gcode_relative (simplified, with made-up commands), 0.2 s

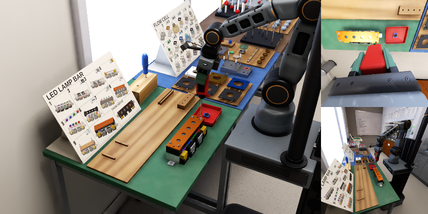R 346 38 270, 20 4 -98, 19 -98 0, 42. Base. Camera -155 1264 1029, 40 -72 -56, -87 -48 0

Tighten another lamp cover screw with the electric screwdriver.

G91 G1 X-0.5 Y0.1 Z-8.1 A0.0 B0.0 C0.0 S31.9
